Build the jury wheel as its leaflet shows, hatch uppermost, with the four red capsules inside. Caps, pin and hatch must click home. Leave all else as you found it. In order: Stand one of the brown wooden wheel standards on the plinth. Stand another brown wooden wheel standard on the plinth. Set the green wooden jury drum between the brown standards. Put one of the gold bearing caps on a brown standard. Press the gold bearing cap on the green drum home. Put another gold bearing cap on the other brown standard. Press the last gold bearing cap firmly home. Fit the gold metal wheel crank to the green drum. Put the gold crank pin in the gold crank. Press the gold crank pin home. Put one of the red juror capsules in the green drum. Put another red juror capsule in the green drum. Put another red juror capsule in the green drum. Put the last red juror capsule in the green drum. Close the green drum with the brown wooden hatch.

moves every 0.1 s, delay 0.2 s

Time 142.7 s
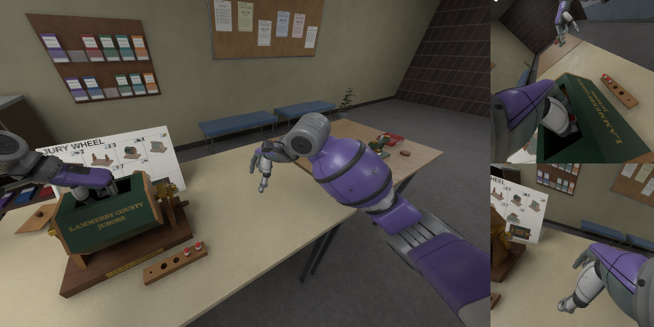C535 R508582349475597493473500596048t515504625i515591625m506544574r490541566e582574293 L404589330498600503414500450005t517469625i516444626m507455563r490457556e383534247 E485535

hold
hold
hold
hold
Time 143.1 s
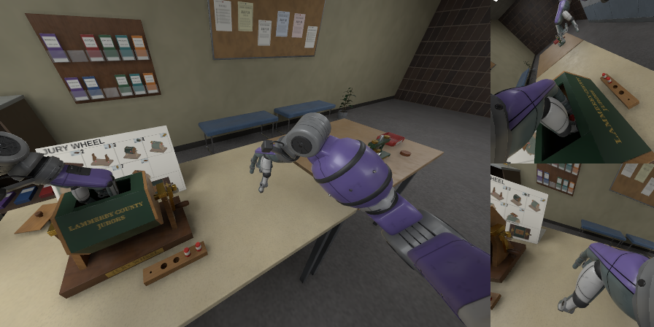C535 R508581349475597493473500596048t515504625i515591625m506544574r490541566e582574293 L404590330498600503414500450005t516469625i516444626m507455563r490457556e383534247 E485535

hold
hold
hold
Lt501495498i501505498
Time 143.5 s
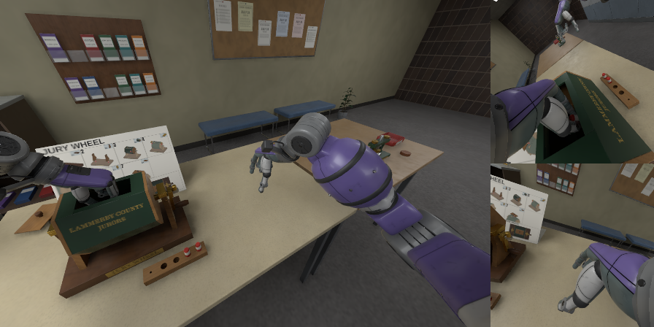C535 R508581349475597493473500596048t515504625i515591625m506544574r490541566e582574293 L404589330498600503414500450005t516469625i516444626m507455563r490457556e383534247 E485535

Lt500499500i500501500
Lt500501500i500499500
Lt500502500i500499500
Lt500502500i500498500
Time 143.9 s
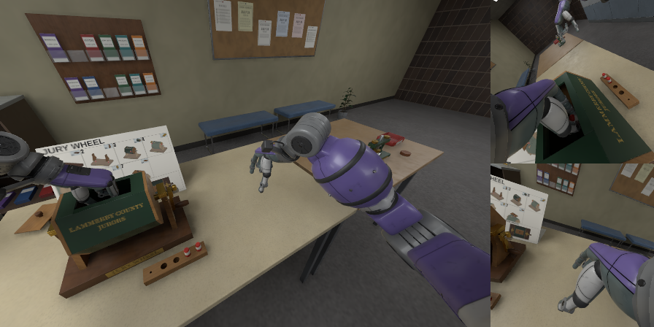C535 R508581349475597493473500596048t515504625i515591625m506544574r490541566e582574293 L404589330498600503414500450005t516470625i516444626m507455563r490457556e383534247 E485535

Lt500503500i499497500
Lt500507500i499490500m500500502r500501503
Lt500511499i499485499m500502507r500502506
Lt500512499i500484499m500501504r500502508
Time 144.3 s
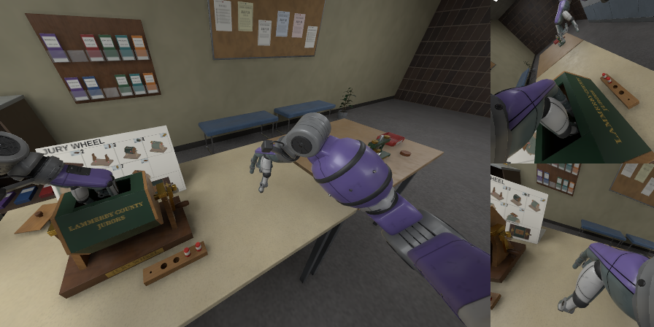C535 R508581349475597493473500596048t515504625i515591625m506544574r490541566e582574293 L404589330498600503414500450009t516472625i516441626m507455563r490457556e383534247 E485535

Lt500507500m500502505r500502506
Lt500501500i500495500m499500505r500501504
Lm499500506r500500503
hold
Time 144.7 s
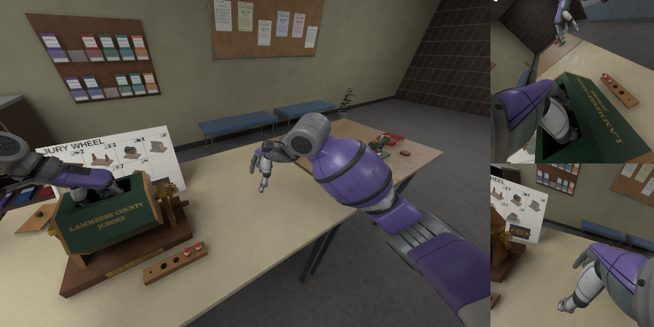C535 R508581349475597493473500596048t515504625i515591625m506544574r490541566e582574293 L404589330498600503414500450029t515484624i516424625m507457569r490460564e383534247 E485535

hold
L500494500
L501481499
L501469499
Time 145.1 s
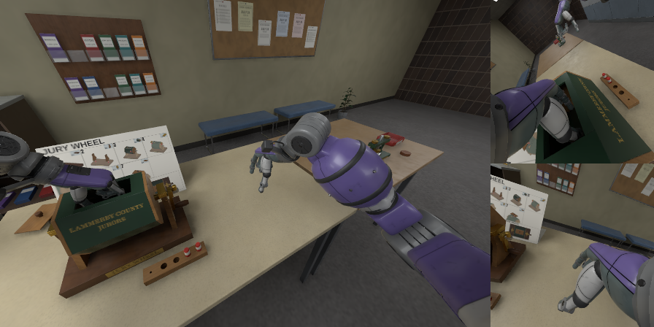C535 R508582349475597493473500596048t515504625i515591625m506544574r490541566e582574293 L404589330498600503414500450028t516482624i515423625m506457574r490460566e383533247 E485535

L501464499
L506465494500498500500e497485492
L518473485501496502500e493485482
L532484475502492504500e490488472
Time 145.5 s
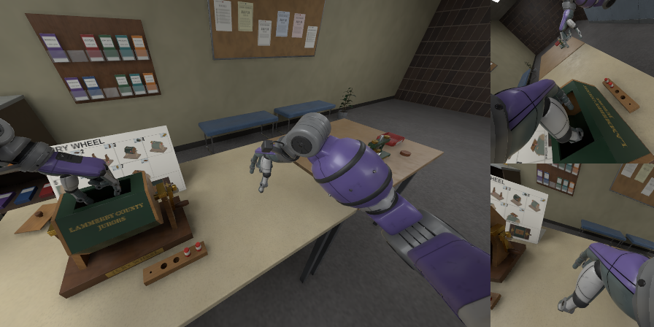C535 R508581349475597493473500596048t515504625i515591625m506544574r490541566e582574293 L404578330498600504414500450028t516482624i515423625m506457574r490460566e382530246 E485535

L544493466503489505500
L550507465503485506500
L550519474504481508500
L548527483505478509500
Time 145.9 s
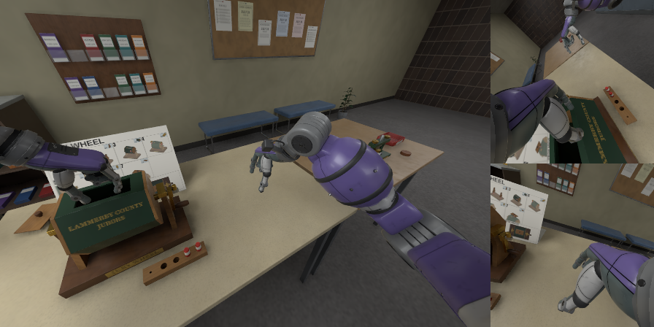C535 R508581349475597493473500596048t515504625i515591625m506544574r490541566e582574294 L416570320492599506420497440028t516482624i515423625m506457574r490460566e379524235 E485535

L543536493505476510500
L539541502506474511500
L536545508507473512500
L535548511508472512500
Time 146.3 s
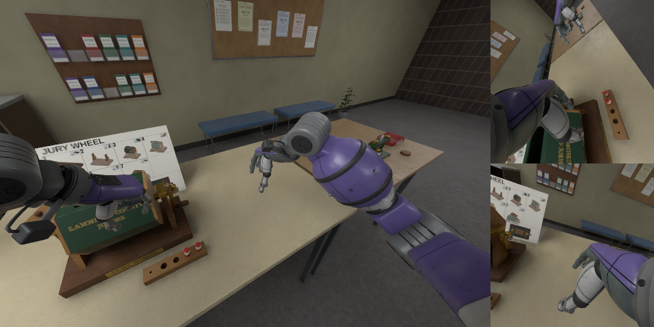C535 R508581349475597493473500596048t515504625i515591625m506544574r490541566e582574294 L438584312473596507447491416028t516482624i515423625m506457574r490460566e382524244 E485535

L534549511508472512500
L534548511508473512500
L528539509506478511500
L520529506504484508500e546527529
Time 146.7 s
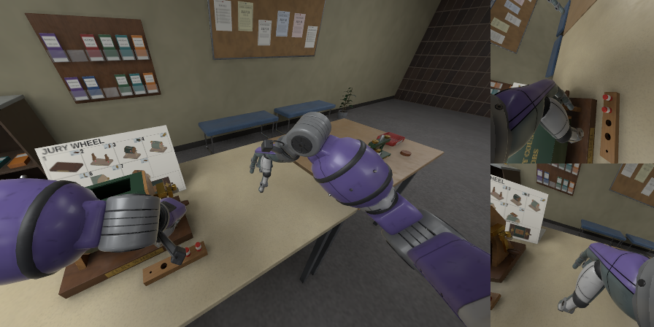C535 R508581349475597493473500596048t515504625i515591625m506544574r490541566e582574293 L452603316456590502485495401028t516482624i515423625m506457574r490460566e403537272 E485535

L509515503502491505500e525513514
L503506500501496502500e510505505
L500501500
hold
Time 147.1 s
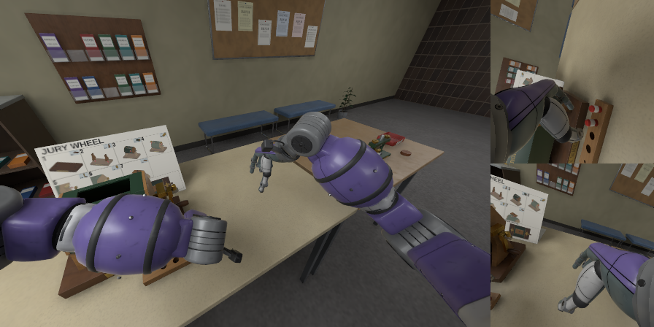C535 R508581348475597493473500596048t515504625i515591625m506544574r490541566e582573293 L458613318447585497506500400028t516482624i515423625m506457574r490460566e416545280 E485535

hold
hold
L497508499t499495500i499505500
L495516499500501500500
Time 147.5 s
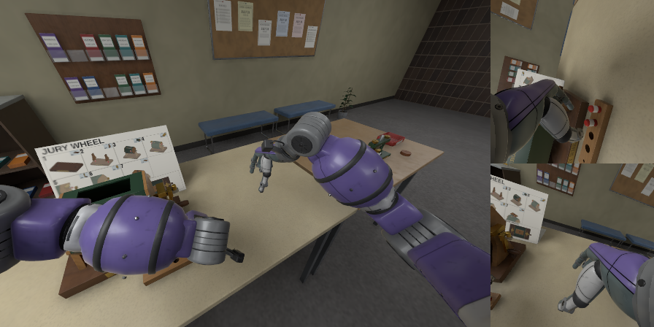C535 R508581349475597493473500596048t515504625i515591625m506544574r490541566e582574293 L458613318447585497506500400028t516482624i515423625m506457574r490460566e416545280 E485535

L494521499i500505500
L495521499t500497500i500506500
L495518499t500497500i500506500
L496514499t500497500i500506500
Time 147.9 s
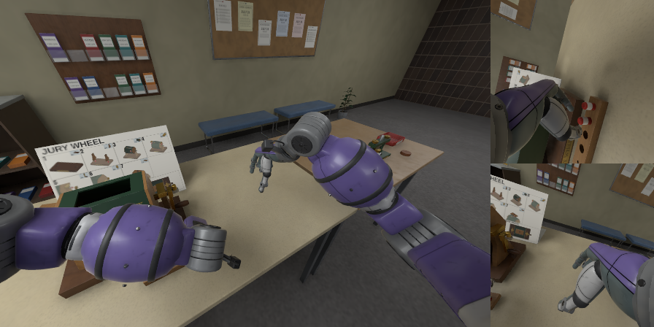C535 R508581349475597493473500596048t515504625i515591625m506544574r490541566e582574293 L456621317447585497506500400020t515478624i515429626m506457574r490460566e415549279 E485535

L498508500t500496500i500506500
Lt500496500i500506500
L500500500t500496500i500506500
Lt500496500i500506500
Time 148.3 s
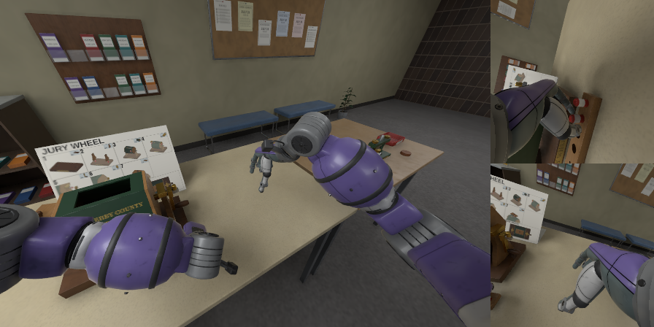C535 R508581349475597493473500596048t515504625i515591625m506544574r490541566e582574293 L455625317447585497506500400012t515474624i515436626m506457574r490460566e415552278 E485535

Lt500496500i501506500
Lt500496500i501506500
Lt500498500i501504500
Lt501496499i501506498r500500499
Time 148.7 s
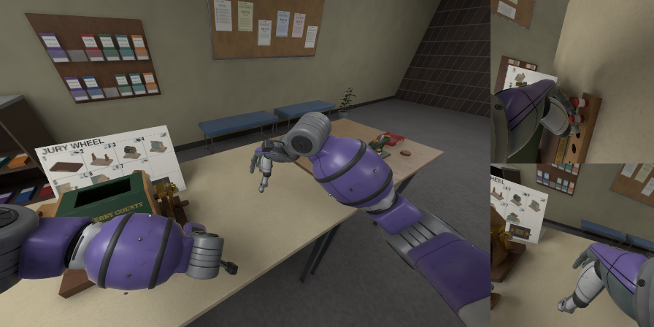C535 R508581349475597493473500596048t515504625i515591625m506544574r490541566e582574294 L455625317447585497505500400006t515470624i516442626m506456574r490460566e415551278 E485535

Lt501492497i501509496m500500497r500500497
Lt501488496i502512495
Lm500500497r500500497
Lt501488497m500500497r500500497
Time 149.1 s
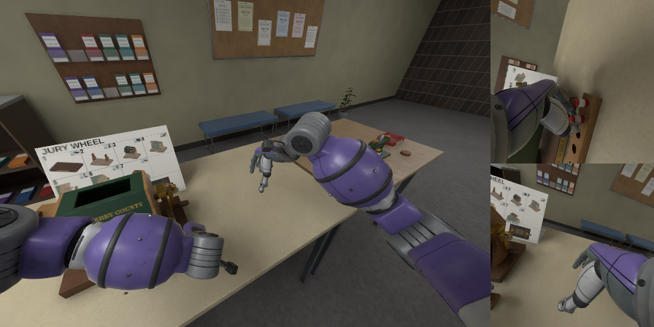C535 R508581349475597493473500596048t515504625i515591625m506544574r490541566e582574293 L455625317447585497505500400005t515470624i516443626m506456573r490459564e415551278 E485535

Lm500500497
Lm500500497r500500497
L500498500t501489497m500500497r500499497e501496502
L500488500e499490502
L500477500t501491498i501510497m500500497r500499497e496485501
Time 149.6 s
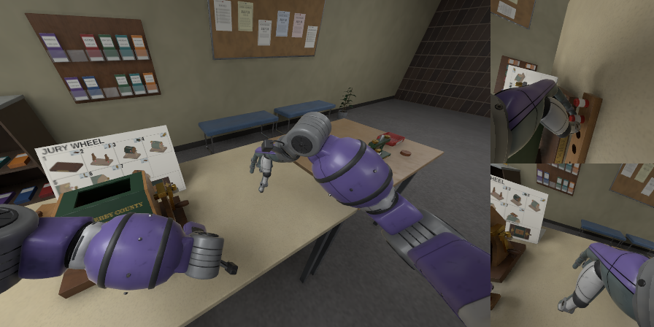C535 R508581349475597493473500596048t515504625i515591625m506544574r490541566e582574294 L455625317447585497506500400004t515469624i517443625m506456568r490459560e415551278 E485535

L499470500500501499500i501509497m500500497
L495467499499504499500r500499498
L487459497497511495500m500499497
L478451495495518492500r500499499e450460464
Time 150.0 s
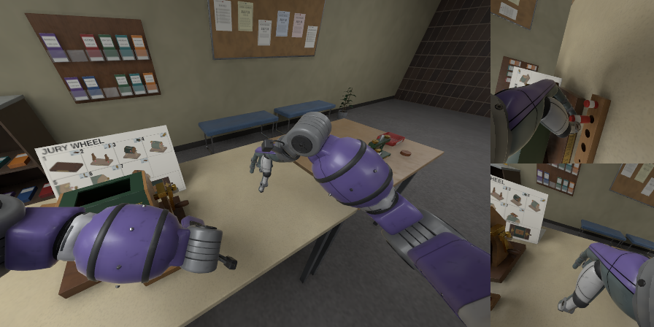C535 R508581349475597493473500596048t515504625i515591625m506544574r490541566e582574294 L455617317447585498505500400005t515470624i516444626m506456566r490458557e413546278 E485535

L471446493494523489500e444456446
L468441492493526488500i501508497
L468441491492527487500
L468441493493528487500
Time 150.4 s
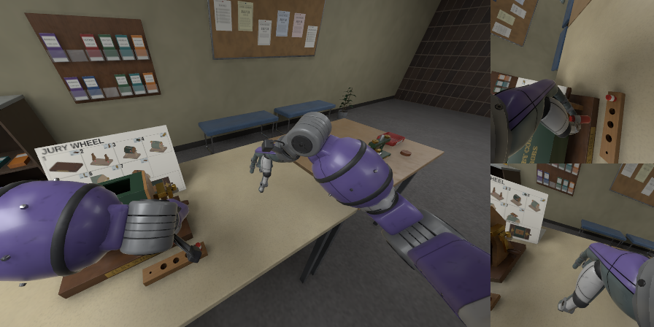C535 R508581349475596493473500596048t515504625i515591625m506544574r490541566e582574293 L445594315459591505475494403005t515470624i516444626m506455563r490457556e389526256 E485535

L464443499493528486500
L460450505493527486500
L454466517494525487500
L446482529495523488500
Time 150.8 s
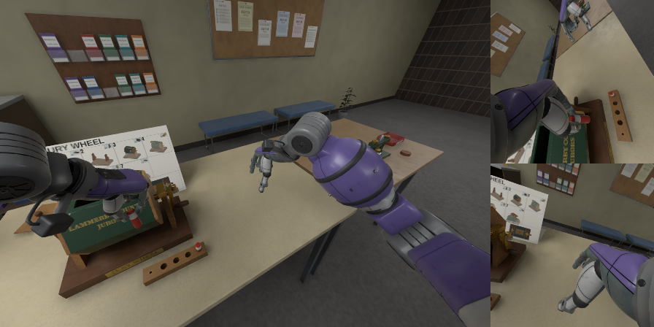C535 R508581349475596493473499596048t515504625i515591625m506544574r490541566e582574294 L433573313476597507442492419005t515469624i516443625m506455563r490457556e379522236 E485535

L447503536496518491500
L451517538497514493500e513508540
L465529529498509497500
L480536517499505499500
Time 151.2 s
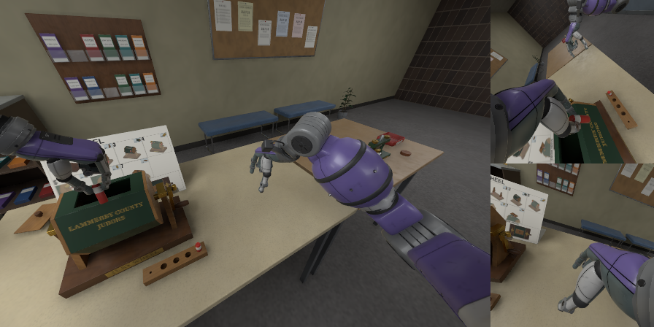C535 R508581349475597493473500596048t515504625i515591625m506544574r490541566e582574294 L414564323495600505418499442005t515469624i516443625m506455563r490457556e380524238 E485535

L493539504
L500537497
L502531496t502493498i501507498
L501525498t502495499i501504499m500500501r500500501
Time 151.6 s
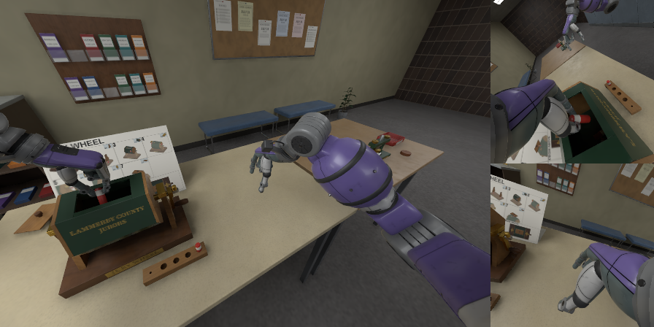C535 R508581349475597493473500596048t515504625i515591625m506544574r490541566e582574293 L404580331499600503413501450005t515469624i516443625m506455563r490457556e383532247 E485535

L500515500m500501503r500501503
Lm500501504
Lr500501503
hold
